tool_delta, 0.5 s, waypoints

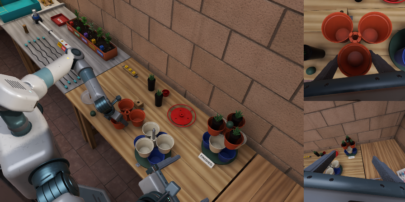R 119 681 288, 57 57 59, 54 29 -79, 128. L -172 1245 907, 25 92 31, 78 0 -63, 97. Base. Camera 1340, 2 76 65, 100 -2 0

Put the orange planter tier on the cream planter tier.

R500500500500500500500 L577552325480500546491 B500500500
